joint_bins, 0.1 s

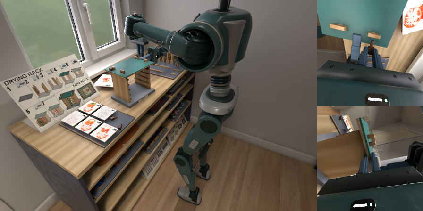R joints 62 46 -91 90 7 39 146, 483 -37 213, 14 99 0, 0 0 100, 8. L joints 98 -5 -102 57 -76 84 142, 520 -67 235, 0 0 -100, 99 -14 0, 15. Torso joints 478. Base. Camera -155 846 654, 41 -69 -60, -87 -50 -2

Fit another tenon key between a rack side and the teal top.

128 128 128 128 128 128 128 0 128 129 128 129 128 128 128 0 128 128 128 128
